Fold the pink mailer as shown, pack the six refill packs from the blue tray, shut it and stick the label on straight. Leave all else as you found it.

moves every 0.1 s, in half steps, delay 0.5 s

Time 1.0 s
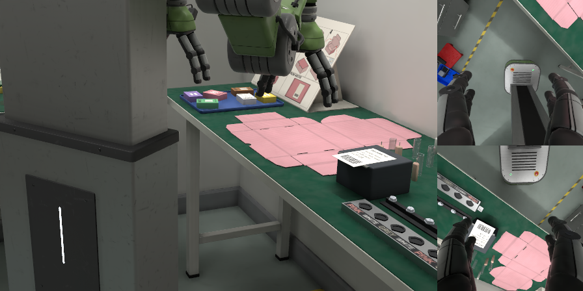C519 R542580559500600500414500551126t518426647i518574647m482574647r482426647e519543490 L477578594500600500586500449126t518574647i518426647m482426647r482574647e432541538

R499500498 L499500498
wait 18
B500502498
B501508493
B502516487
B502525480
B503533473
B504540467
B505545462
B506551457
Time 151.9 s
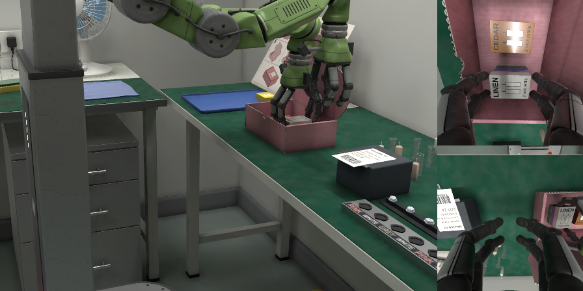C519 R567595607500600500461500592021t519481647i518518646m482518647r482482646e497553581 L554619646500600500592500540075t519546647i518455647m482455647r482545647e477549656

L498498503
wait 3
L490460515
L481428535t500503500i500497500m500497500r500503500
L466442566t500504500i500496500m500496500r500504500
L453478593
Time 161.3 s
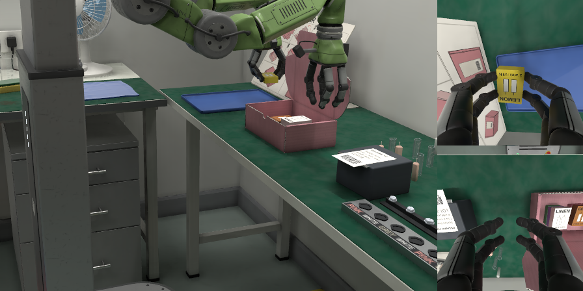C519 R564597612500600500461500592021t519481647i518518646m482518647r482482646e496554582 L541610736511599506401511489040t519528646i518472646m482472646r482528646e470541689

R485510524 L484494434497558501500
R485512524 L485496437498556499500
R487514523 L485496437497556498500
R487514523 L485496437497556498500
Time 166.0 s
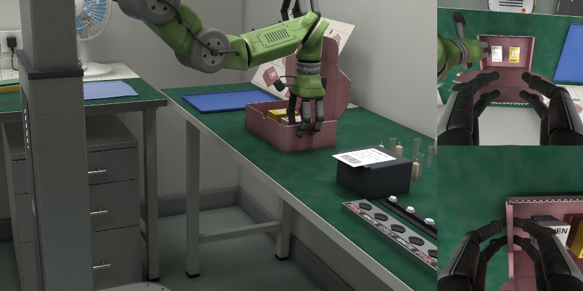C519 R557621627500600500460500592004t519491647i518510646m482510646r482490646e492562585 L558560664500600500460500592038t519527646i518473646m482473646r482527646e484518663

R498506499
hold
hold
hold
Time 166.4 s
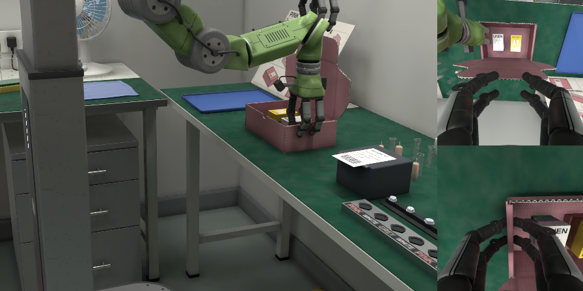C519 R557621627500600500460500592004t519491647i518510646m482510646r482490646e492562585 L567560667499600500460500592039t519527646i518473646m482473646r482527647e492515664

L499502502
hold
L500500500
hold
hold
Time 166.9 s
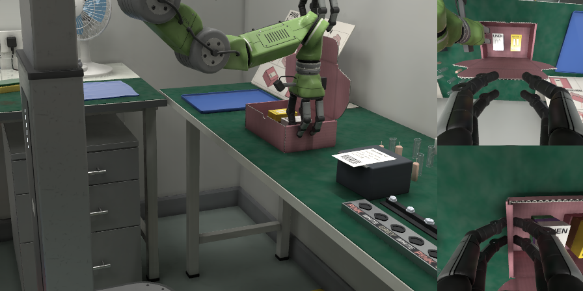C519 R557621627500600500460500592004t519491647i518510646m482510646r482490646e492562585 L566560666500600500460500592039t519527646i518473646m482473646r482527647e492516664

hold
L497522501502500497500
L497546501504500493500
L496558500505502491500
L497556498503500490500
L497556498503500490500
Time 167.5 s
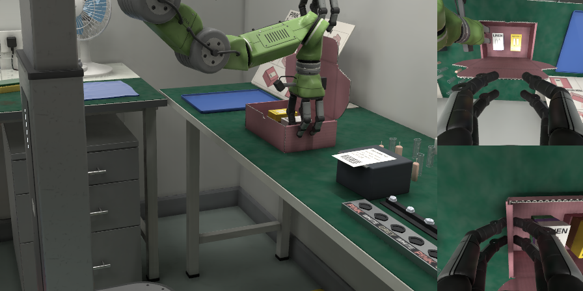C519 R557621627500600500460500592004t519491647i518510646m482510646r482490646e492562585 L567560667500600500460500592039t519527646i518473646m482473646r482527647e492516664

L498554499504500489500
L500546500512500475500
L504534500518500460500
Re500500500 L498522499523500451500e416592483
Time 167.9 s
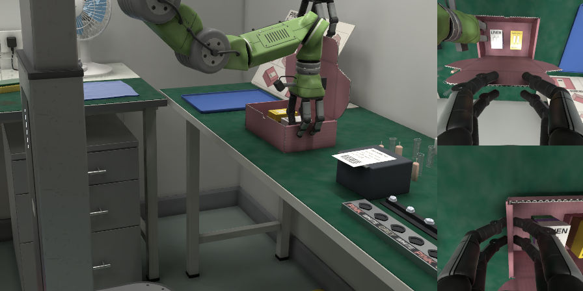C519 R557621627500600500460500592004t519491647i518510646m482510646r482490646e492562585 L566569667505600502460500592039t519527646i518473646m482473646r482527647e488526663

L492512498524500449500
L487508495523500451500
L489508496523500451500i500499501
L490510497524498449500r500501500
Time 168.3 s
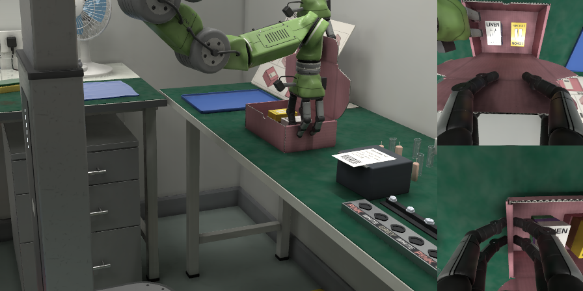C519 R557621627500600500460500592004t519491647i518510646m482510646r482490646e492562585 L567580667519598508460500592039t519527646i518473646m482473646r482527647e478540661

L489510496523498446500i500498501
L489508496523498446500m500499501
L488508498525498447500
L490508497525498447500
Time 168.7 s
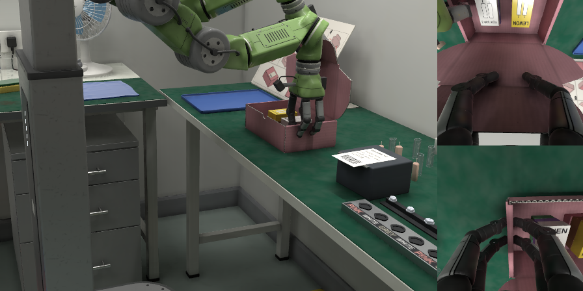C519 R557621627500600500460500592004t519491647i518510646m482510646r482490646e492562585 L566581666551583522461500592038t519527646i518473646m482473646r482527647e459555659

L490508497525498447500i500498502
L489510496524500449500
L489512496522500448500
L491514495522500448500
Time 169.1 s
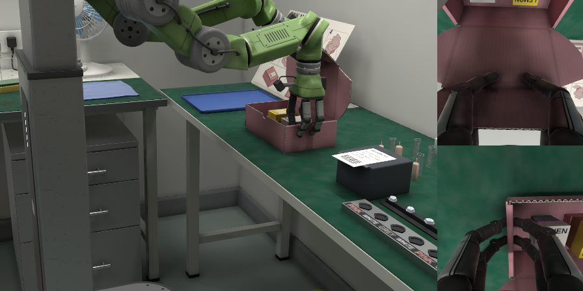C519 R557621627500600500460500592004t519491647i518510646m482510646r482490646e492562585 L565582666577555533460500592038t519527646i518473646m482472647r482528647e441564660

Rt500514494i500482492m500481492r500517492 L492512493521500454500m500501499
R498504499t500505498i500494498m500493498r500506498 L483498490506500490500
R498502499t500499500i500501500m500501500r500499500 L473482487488498525500
Rt500499500i500501500r500499500 L467466486480498544500i500499500
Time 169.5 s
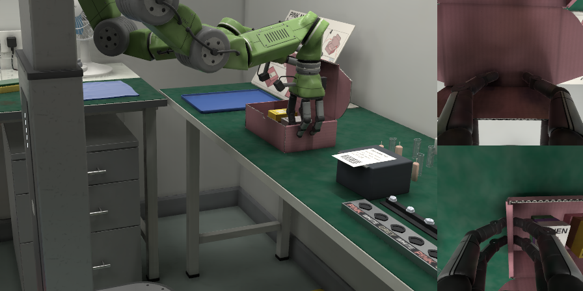C519 R557621627500600500460500592004t519491647i518510646m482510646r482490646e492562585 L562582665590518539460500592039t519527646i518472647m482472647r482528647e431571662

R498500499t500498500i500501500m500501500r500498500 L464460482477500549500i500501499m500499500
Rt500498500i500502500m500502500r500498500 L462454481476500551500
R498492499 L460452485480502553500i500503499r500499500
R499456497500498500500t500493499i500508499m500508499r500493500 L461462513491512554500t500496499i500507498m500506499r500494499
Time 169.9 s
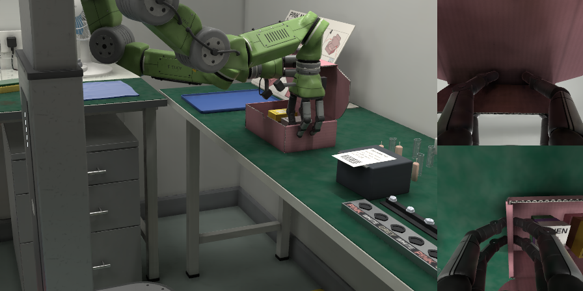C519 R557621627500600500460500592005t519490647i518511646m482511647r482490646e492562585 L559582664592500540460500592040t519527646i518471648m482473646r482528647e428572663

R503420495502492501500t500488500i500512500m500512500r500487501 L464476544502524554500t500493498i500512497m500511498r500489497
R514408487508472502500t500488500i500512500m500512500r500488500 L466482561506532551500t500490497i500515496m500515496r500486496
R524416477514454503500r500492500 L468484567506536551500t500503501i500496501m500497501r500503501
R532430467516444504500 L469484565502540549500t500506502
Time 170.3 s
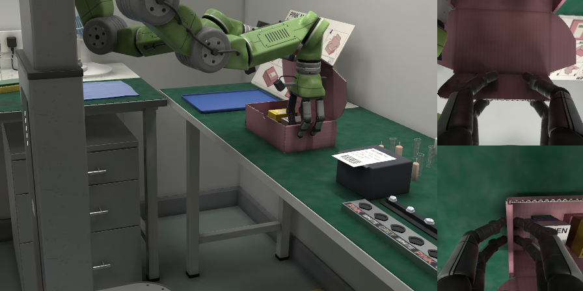C519 R557621627500600500461500592010t519487647i518513647m482513647r482487646e492562585 L551574661585538537460500592039t519527646i518472647m482472646r482528647e428565663

R535442467517440503500i500501500 L471486564500544546500
R535446467520438502500 L474488563499546543500i500495501
R533448466521440500500 L476492564497548539500
R534448468521440496500 L487498561496552532500
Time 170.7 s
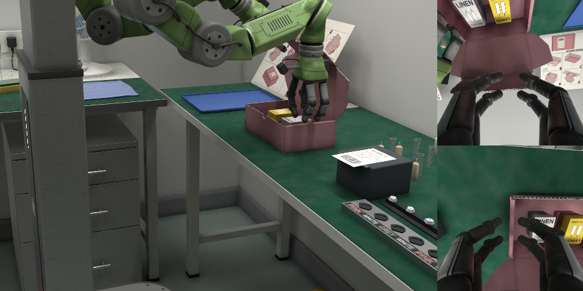C519 R559605626499600504448496586033t519475647i518525646m482524647r482476647e495557584 L543570669570567523480487597019t519519644i518485644m482483644r482517644e431559662

R532450475522442494500 L501504556494556524500
R532456483523442492500 L517514548494558515500
R534462496524442490500 L529520543493560508500
R536470513526444487500 L536526538491560500500
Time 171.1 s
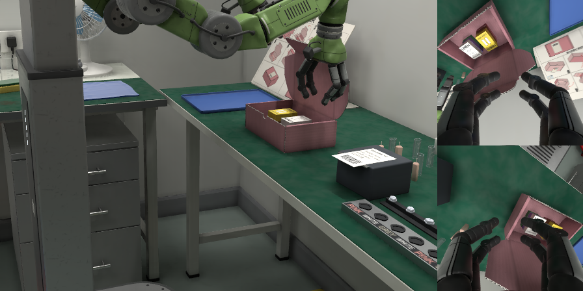C519 R566593619493598516417485554037t519474647i518526646m482527647r482474646e502552582 L537568682550587503518486597036t519527646i518474646m482474646r482526647e443550665

R537476525527446485500 L540526538490558494500
R536480534529446482500 L541528537490558490500
R533484535527450481500 L536526534491554488500
R520490522517470486500 L521516521493534492500
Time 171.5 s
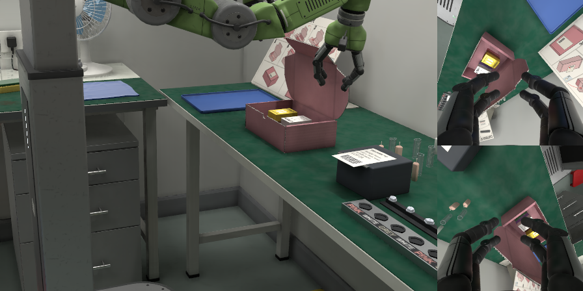C519 R573583615488595528402484511037t519474647i518526646m482527647r482474646e510546580 L539570693532593482558496581037t519527647i518474647m482474646r482526647e457543675

R505494507 L506504506
R497496498503500499500
hold
hold
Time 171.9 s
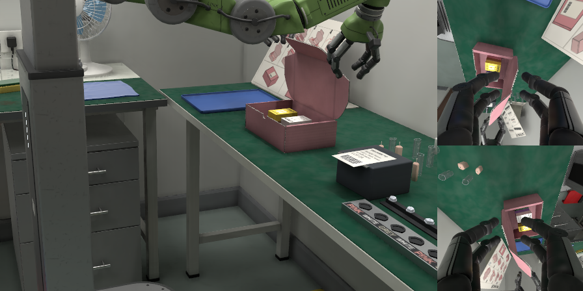C519 R581578621484590541405498468037t519474647i518526646m482527647r482474646e520545580 L547576700523589462587498548037t519527647i518474647m482474646r482526647e471540686

hold
hold
L500502500
R497500501
